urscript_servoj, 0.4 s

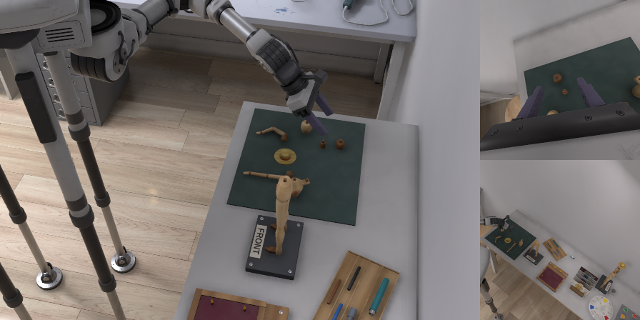R joints -56 87 95 122 122 57 -45, 767 -108 97, 55 -32 -77, -50 -87 1, 66. Torso joints 633. Base. Camera 342 -1086 1098, 14 66 -74, 98 -21 -1
servoj([-0.9842, 1.5128, 1.6621, 2.1379, 2.1361, 0.9863, -0.7900])
rq_move(101)
set_torso([0.633])
set_base([0.000, 0.000, 0.0000])

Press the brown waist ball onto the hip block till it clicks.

servoj([-0.9724, 1.4747, 1.7048, 2.0810, 2.1822, 0.9470, -0.7621])
